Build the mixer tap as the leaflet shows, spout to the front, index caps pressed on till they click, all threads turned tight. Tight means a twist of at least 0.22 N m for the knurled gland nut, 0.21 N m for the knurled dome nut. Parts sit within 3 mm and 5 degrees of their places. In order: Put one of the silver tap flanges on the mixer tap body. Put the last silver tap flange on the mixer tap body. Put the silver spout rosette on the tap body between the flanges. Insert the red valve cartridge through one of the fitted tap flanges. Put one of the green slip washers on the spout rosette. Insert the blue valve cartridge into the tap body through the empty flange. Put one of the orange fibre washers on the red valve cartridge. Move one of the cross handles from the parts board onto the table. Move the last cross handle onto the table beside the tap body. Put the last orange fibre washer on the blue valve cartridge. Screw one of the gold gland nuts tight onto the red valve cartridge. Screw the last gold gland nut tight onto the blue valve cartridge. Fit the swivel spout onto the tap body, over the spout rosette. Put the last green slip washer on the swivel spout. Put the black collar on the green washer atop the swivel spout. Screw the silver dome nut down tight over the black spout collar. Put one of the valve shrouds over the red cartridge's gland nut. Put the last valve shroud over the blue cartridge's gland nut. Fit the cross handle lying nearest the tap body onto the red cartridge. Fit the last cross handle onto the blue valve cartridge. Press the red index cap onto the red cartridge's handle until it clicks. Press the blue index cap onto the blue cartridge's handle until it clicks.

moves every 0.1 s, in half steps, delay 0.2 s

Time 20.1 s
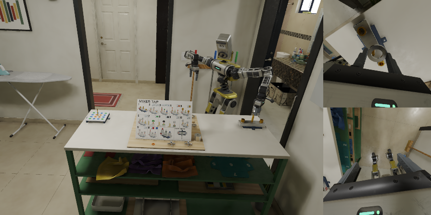C526 R593670766500600500461500592110e583624836 L715700639500600500436500423052e748627703

R493504500 L490500497
hold
hold
R503498500
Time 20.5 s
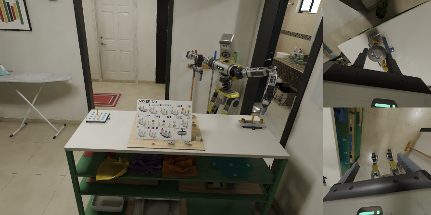C526 R596670765500600500459500591110e584624836 L721701640500600500438500421052e750627704

hold
hold
hold
L507512502
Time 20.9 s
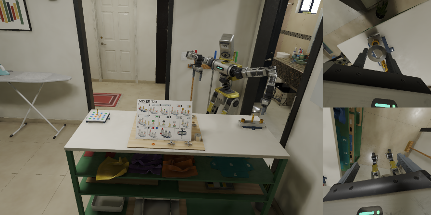C526 R596670765500600500458500591110e584624836 L721701641500600500438500421052e750627704

L512528506
L508546504
L501558502
L500552500
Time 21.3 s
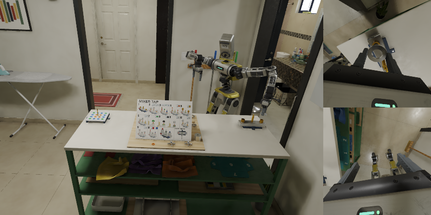C526 R596670765500600500458500591110e584624835 L723706641500600500438500421052e751628704

L500536500
L500518500
hold
hold
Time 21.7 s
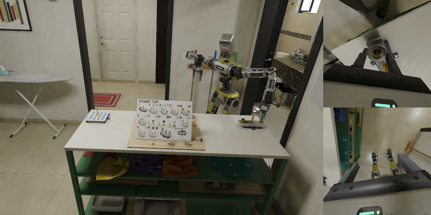C526 R596670765500600500458500591110e584624835 L723715641500600500438500421052e749631702

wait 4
L501504502
L501510502
L500512500
L499510498
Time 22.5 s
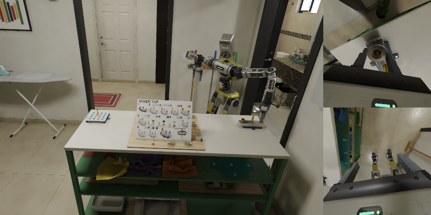C526 R596670765500600500458500591110e584624835 L723715642500600500438500421052e749631702

hold
hold
hold
L501510502
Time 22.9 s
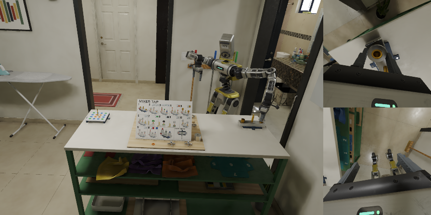C526 R596670765500600500458500591110e584624835 L723717641500600500438500421052e749631701

L501522502
L500524500
L500520500
L500512500
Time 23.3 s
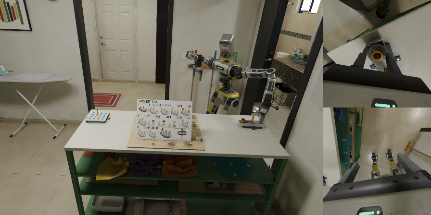C526 R596670765500600500458500591110e584624835 L723721642500600500438500421052e748632700

hold
hold
L500500500500500500510
L500500500500500500509
hold
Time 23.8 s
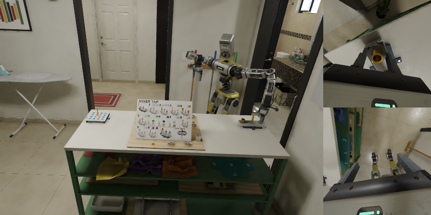C526 R596670765500600500458500591110e584624835 L723722642500600500438500421052e748633700

hold
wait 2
L500478500500500500504
L500454500
L500426500
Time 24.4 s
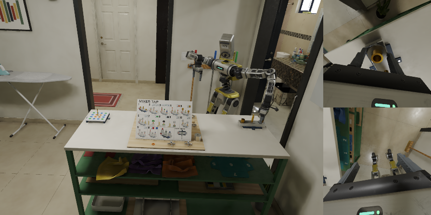C526 R596670765500600500458500591110e584624835 L723722642500600500438500421061e748632700

L493410500
L459422505500502500500
L423450510500504500500
L397486511500506500500
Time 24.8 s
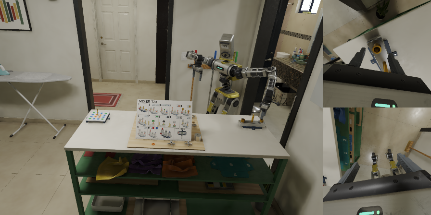C526 R596670765500600500458500591110e584624835 L719704642500600500438500422065e750627704

L386514514500506500500
L383526513500506500500
L382526512
L382526515501504502500
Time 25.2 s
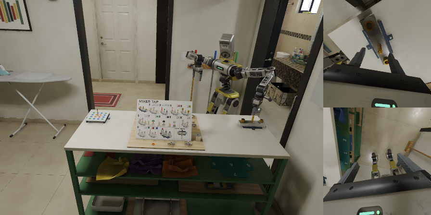C526 R596670765500600500458500591110e584624835 L696704645500600500434500425065e743631696

L383526513501506502500
L392524512500506500500
L404520511500506500500
L427514509
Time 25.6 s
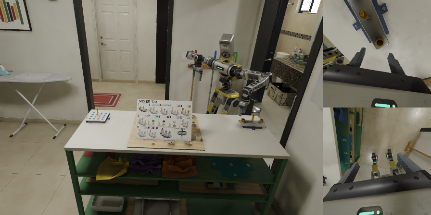C526 R596670765500600500458500591110e584624835 L673709648500600501432500427065e730643686

L452510505498502501500
L477504502
L491500502
hold
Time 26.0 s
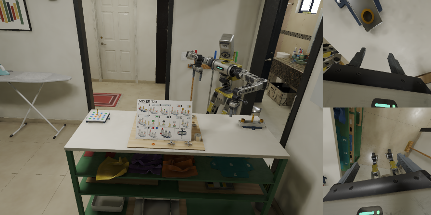C526 R596670765500600500458500591110e584624835 L659712649500600500430500428065e723651683

hold
B501500499
B503500491
B508500477
